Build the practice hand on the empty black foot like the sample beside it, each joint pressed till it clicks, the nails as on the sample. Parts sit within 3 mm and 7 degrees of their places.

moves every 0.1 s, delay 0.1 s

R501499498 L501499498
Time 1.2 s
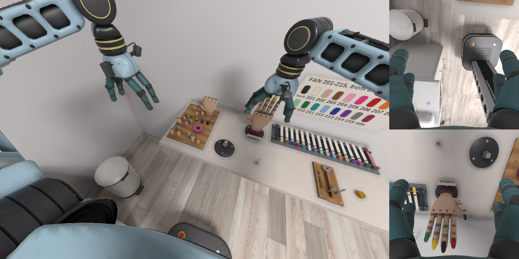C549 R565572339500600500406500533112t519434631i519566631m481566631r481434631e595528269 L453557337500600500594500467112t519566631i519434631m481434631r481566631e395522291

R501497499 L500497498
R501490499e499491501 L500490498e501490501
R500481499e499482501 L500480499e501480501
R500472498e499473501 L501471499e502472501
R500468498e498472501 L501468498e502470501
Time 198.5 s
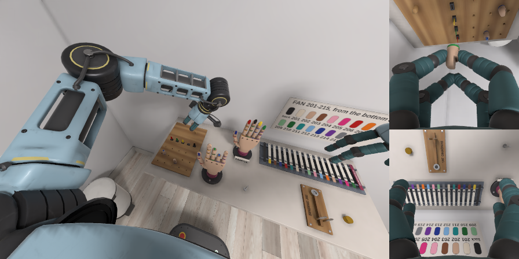C549 R608571290500600500406500533112t519434631i519566631m481566631r481434631e625538219 L498596347458587527451503413008t518510629i519486630m481496630r481504630e449527320

L529466448499498500500e526475488
L529470447499498500500e530472484
L529475447500498500500e532476484
L528483449500498499500e532480483
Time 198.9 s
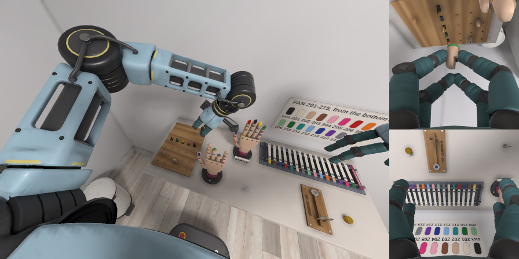C549 R608571290500600500406500533112t519434631i519566631m481566631r481434631e625538219 L509584328458587526452503412008t518510629i519486630m481496630r481504630e457519315

L522498459e529485485
L514510472e523493490
L507513484499499500500
hold
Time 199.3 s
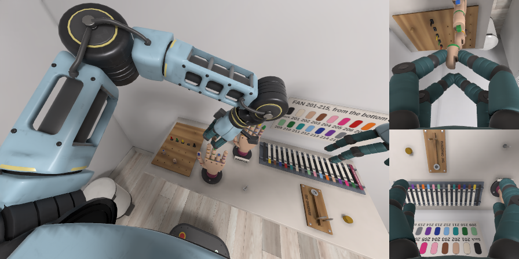C549 R608571290500600500406500533112t519434631i519566631m481566631r481434631e625538219 L515585318458587526453504412008t518510629i519486630m481496630r481504630e465515312

Lt500473484i500545461m500542460r500458460
Lt500478488i500540470m500537469r500463469
Lt500483492i500534477m500531477r500469477
Lt500487495i500528483m500526483r500474483
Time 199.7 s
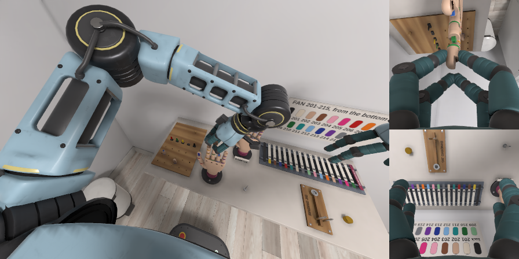C549 R608572290500600500406500533112t519434631i519566631m481566631r481434631e625538219 L516586317458587525454503411008t518511629i519486630m481495630r481505630e466516311

L498501499500499499500
L498504499500497499500
L498506499500495499500
L498506499500495499500t500484493i500527485
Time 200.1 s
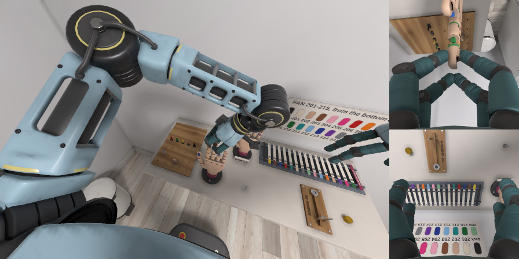C549 R608572290500600500406500533112t519434631i519566631m481566631r481434631e625538219 L515587317458588524455503411009t518512631i519487630m481495631r481505630e466516312

L498506499
L498505499
L499505500
L499505500501501500500
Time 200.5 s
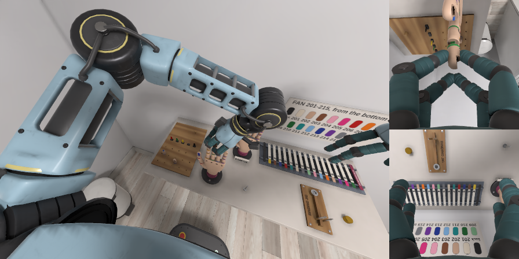C549 R608572290500600500406500533112t519434631i519566631m481566631r481434631e625538219 L515589316458588523459504409009t518512631i519487630m481495631r481505630e466517312

L499504500501504500500t500482491i500529483m500529480r500471480
L498504500500509500500t500478488i500533478m500533475r500467475
L498503501500513500500t500475485i500538472m500537469r500463469
L498503501500515500500t500472483i500541467m500540463r500460463
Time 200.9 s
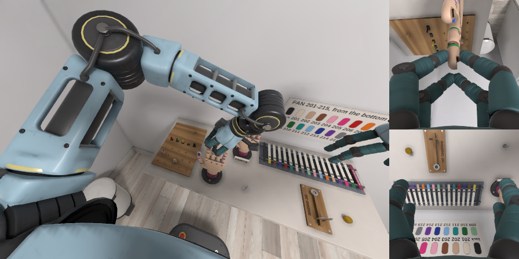C549 R608572290500600500406500533112t519434631i519566631m481566631r481434631e625538219 L516590317460588526452504413008t518512630i519487630m481495630r481505630e465517313

L499503501500513500500t500470480i500544461m500543457r500457457
Lt500467477i500547455m500545451r500455451
L498502500500502501500
L498502500500495501500
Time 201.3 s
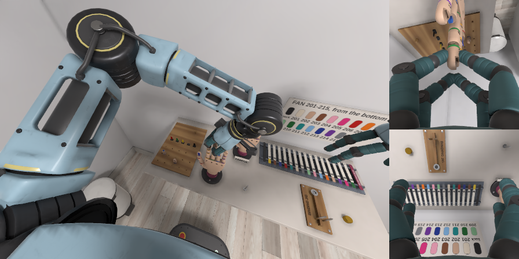C549 R608572291500600500406500533112t519434631i519566631m481566631r481434631e625538220 L516590317463588530443504418007t518511629i519487630m481496630r481504630e465517313

L498500499500491500500
L498499499500490500500
L498497499500492500500
L498495499
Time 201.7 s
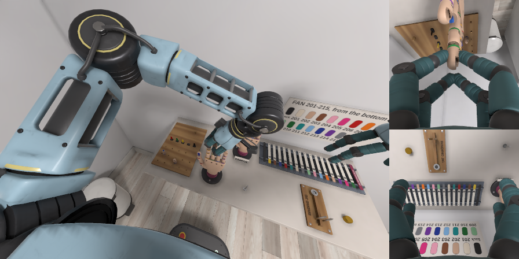C549 R608572290500600500406500533112t519434631i519566631m481566631r481434631e625538219 L516589317461588527450504413007t518511629i519487630m481496630r481504630e465517312

L498494499t501472483i500543463m500542460r500458460
L498493499t501477487i500538472m500537469r500463469
L498494499t500482491i500532479m500531477r500469477
Lt500486494i500527485m500526483r500474483
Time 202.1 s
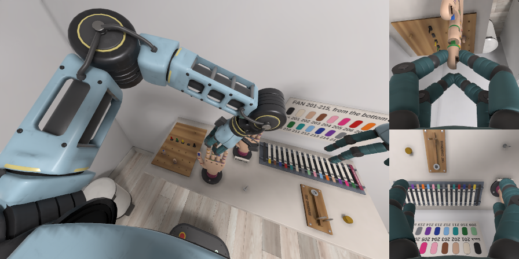C549 R608571290500600500406500533112t519434631i519566631m481566631r481434631e625538219 L515588317460588526452504412008t519511629i519487630m481495630r481505630e465516312

hold
hold
L499502501498500502500
L500505501496500503500
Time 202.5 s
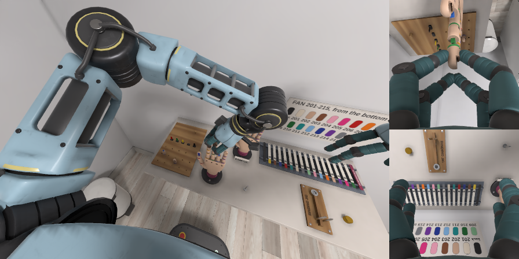C549 R608571290500600500406500533112t519434631i519566631m481566631r481434631e625538219 L515587317459588526452503412009t519512630i519487630m481495631r481505631e465516312

L500507501496501503500
L500507501497503501500
L499505500499506500500
L499504500500509500500
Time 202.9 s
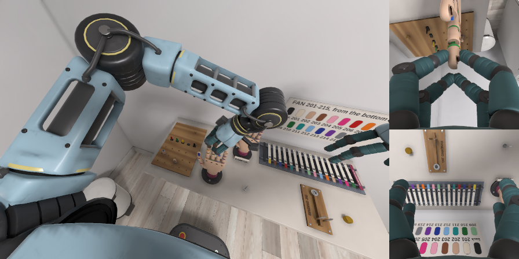C549 R608572290500600500406500533112t519434631i519566631m481566631r481434631e625538219 L516589317458588523450499413009t519512630i519487630m481495631r481505631e466518313

L499504500500513500500t500480491i500531481m500531478r500469478e499498499
L499504501500515500500t500477487i500536475m500535472r500465472e497497499
L499503501500516500500t500474484i500539470m500539466r500461466
L499503501500515500500t500471481i500543464m500542460r500458460
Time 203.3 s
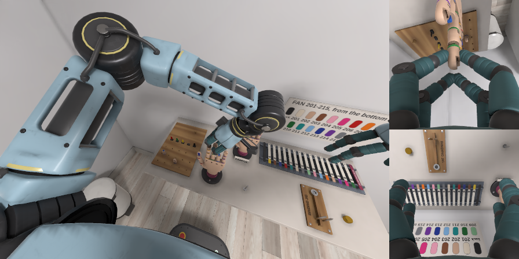C549 R608571290500600500406500533112t519434631i519566631m481566631r481434631e625538220 L516589318461588529439499421008t519512630i519487630m481495630r481505630e465517313

Lt500469479i500545458m500544454r500456454
Lt500468478i500547455m500545451r500455451
L498502499500497500500
L497501499500490500500
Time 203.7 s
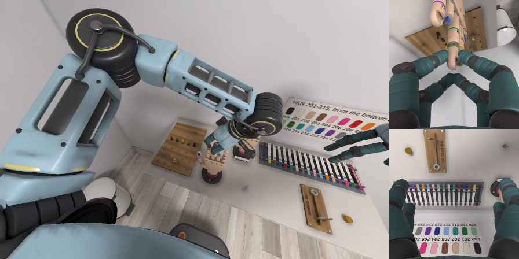C549 R608571291500600500406500533112t519434631i519566631m481566631r481434631e625538220 L516589318465588532431499427007t519511629i519487630m481496630r481504630e464517313

L497500499500485500500
L497498499500483500500
L498495499501485500500
L498493498501488500500
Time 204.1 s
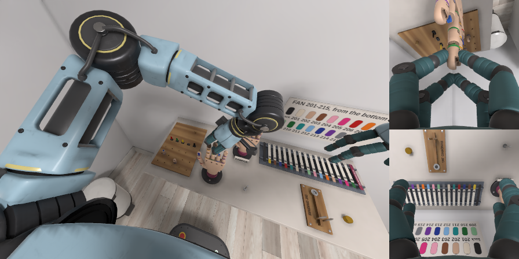C549 R608571290500600500406500533112t519434631i519566631m481566631r481434631e625538219 L516589318459588525445499416007t519511629i519487630m481496630r481504630e465517312

L498492498t500472483i500543462m500542459r500458459
L498493498t500477488i500538472m500537469r500463469
L498495499500499500500t500482492i500532479m500531477r500469477
Lt500486495i500527485m500526483r500474483
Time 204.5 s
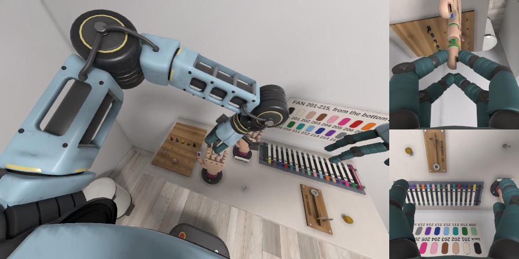C549 R608571290500600500406500533112t519434631i519566631m481566631r481434631e625538219 L516587317458588524450499413008t519512630i519487630m481495631r481505630e466517312

Lt500485494
hold
hold
L499501501496500499500
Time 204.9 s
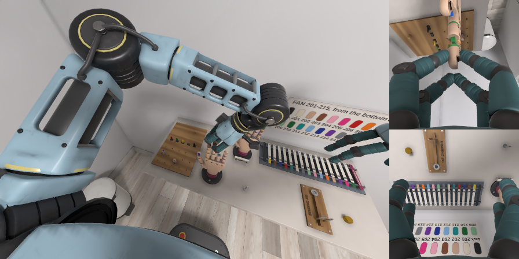C549 R608571290500600500406500533112t519434631i519566631m481566631r481434631e625538219 L516586317458588523450499413009t519513631i519488630m481495631r481505631e465517312

L499503502492500498500
L499505502
L498506501
L498506500
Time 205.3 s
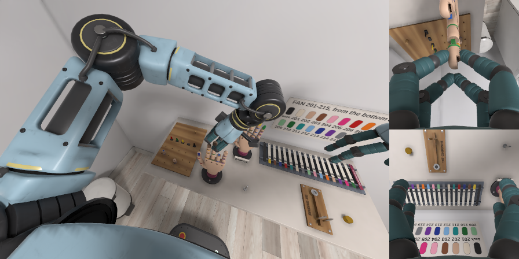C549 R608571290500600500406500533112t519434631i519566631m481566631r481434631e625538219 L516588318459590517451494413009t519513631i519488630m481495631r481505631e464519313

L499507499
L499508499
L498509499
L498511500t500480490i501530481m500531478r500469478
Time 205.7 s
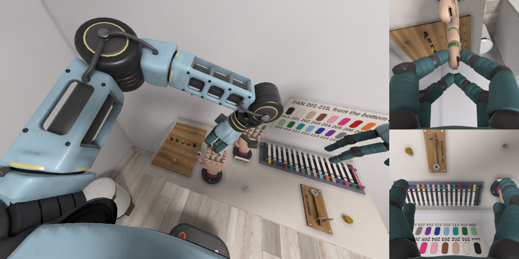C549 R608571290500600500406500533112t519434631i519566631m481566631r481434631e625538220 L516590318459590517450494413009t519513631i519488629m481495631r481505631e465520314

L497513500t500476487i501535476m500535472r500465472
L497512501t500472483i501538471m500539466r500461466
Lt500470481i500541466m500542460r500458460
Lt500467477i500544462m500544454r500456454
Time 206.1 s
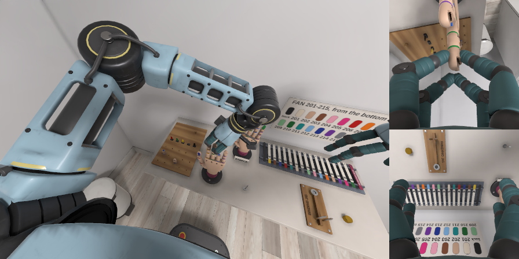C549 R608571291500600500406500533112t519434631i519566631m481566631r481434631e625538220 L516591318460590517450494413008t518512630i519488629m481495630r481504630e464521315

Lt500466475i500545459m500545451r500455451
hold
hold
L497507500
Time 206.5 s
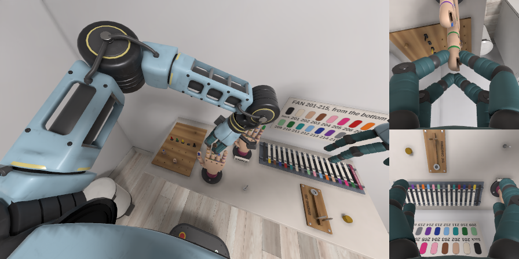C549 R608571291500600500406500533112t519434631i519566631m481566631r481434631e625538220 L516591319460590517451494413007t518512629i519488629m481495630r481504630e464521315

L498505500500500502500
L498503499501500503500
L499500499502500505500
L499498499502500505500
L499498499502500504500t500481490i500528484m500529480r500471480
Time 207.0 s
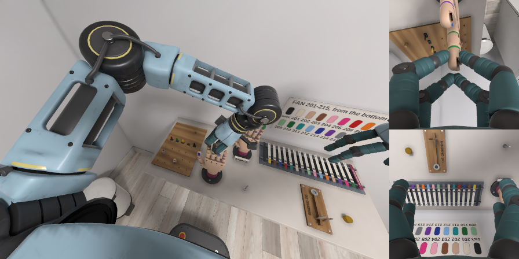C549 R608571291500600500406500533112t519434631i519566631m481566631r481434631e625538219 L516591318457588518451494413007t518512629i519488629m481495630r481504630e466520314

L498498498t499500500i500500499m500501500r500501500
Lt500502500i500498500m500498500r500502500
Lt500504500i500496500m500496500r500504500
Lt500506500i500494500m500489499r500510499
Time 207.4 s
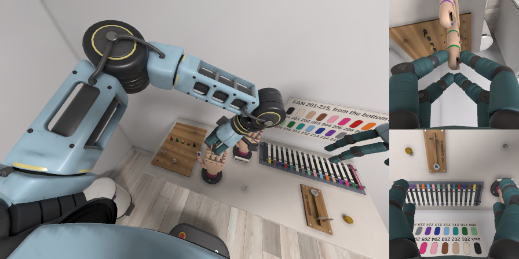C549 R608571290500600500406500533112t519434631i519566631m481566631r481434631e625538219 L516591318455587519451494413014t518515629i519485630m481493631r481508631e467520313

Lt501508501i500492501m500489500r500511500
Lt501504501i500495501m500490500
Lt500500501i500500501r500505500
L499496500t500498501r500503500
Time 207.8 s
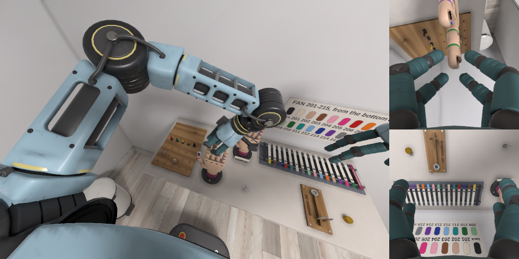C549 R608571290500600500406500533112t519434631i519566631m481566631r481434631e625538219 L516591318455587519451494413026t519521630i519479630m481482631r481517631e467520313

L499489500e500493497
L491478504501500501500
L477469512502499502500
L461469521502497503500t500501500e467479497
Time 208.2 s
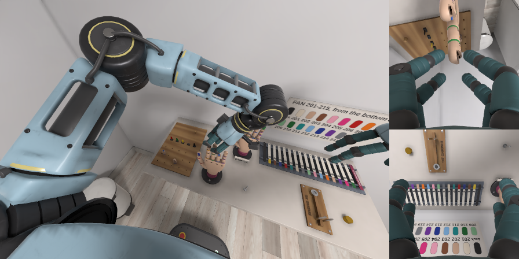C549 R608572290500600500406500533112t519434631i519566631m481566631r481434631e625538219 L513585319454587520451494413022t518519631i519481631m481480631r481519631e464517312

L448478528503496504500i500499500e459483499
L441494530504495505500e458491502
L440512529504494506500e461501505
L442527526505494507500
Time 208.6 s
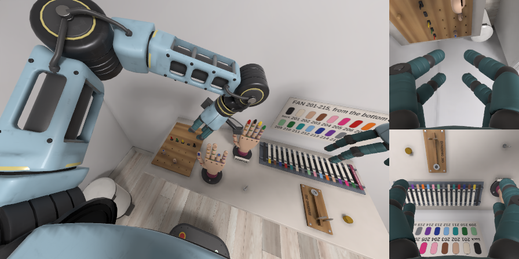C549 R608571290500600500406500533112t519434631i519566631m481566631r481434631e625538219 L496581329449584521456495410024t518520631i519480631m481480631r481519631e451513313

L447539522505494507500
L451548519505494507500
L455554516505494507500
L458558514505494507500
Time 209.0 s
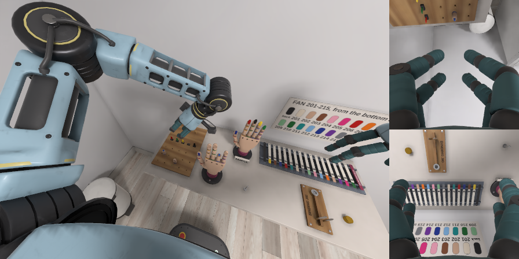C549 R608571290500600500406500533112t519434631i519566631m481566631r481434631e625538219 L481593335443579521462497408024t518520631i519480631m481480631r481520631e443518316

L462561512504494506500
L465562511504494505500e498538514
L468562509503495505500e494547514
L472558507503496504500e492549512
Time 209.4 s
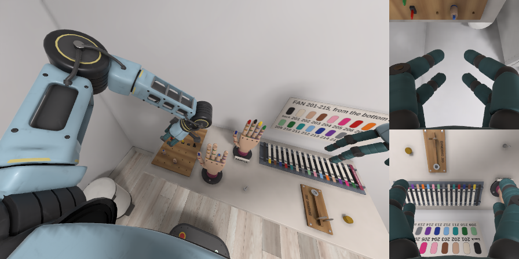C549 R608571290500600500406500533112t519434631i519566631m481566631r481434631e625538219 L469612340435574520469498405024t518520631i519480631m481480631r481520631e442530320

L476552505502497503500e489546508
L482538503e492538505
L489522501
L495509500501500500500
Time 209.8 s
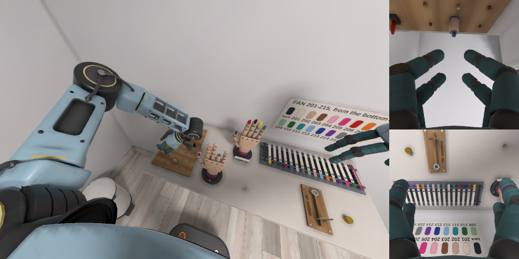C549 R608571290500600500406500533112t519434631i519566631m481566631r481434631e625538219 L462629342432571519473499404024t518520631i519480631m481480631r481520631e439543322

hold
hold
hold
hold
